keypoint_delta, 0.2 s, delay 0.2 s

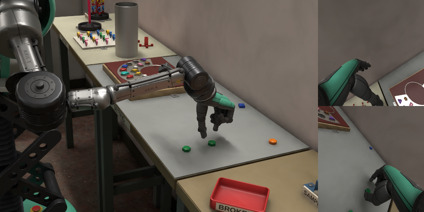R 148 526 984, 2 100 2, 69 -3 72, 20, tips 15 22 124, 15 72 126, 6 43 74, -10 41 66, -21 39 59. L 19 192 1538, 0 100 0, -92 0 -39, 96, tips 15 12 123, 21 -106 124, 4 -106 125, -13 -107 122, -28 -104 102. Base. Camera 563, 1 42 91, 100 -3 0

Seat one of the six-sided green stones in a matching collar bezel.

R506507487498499496505499502t500499500i499500500m500500500r500500500l500500500 L500500500 B500500500
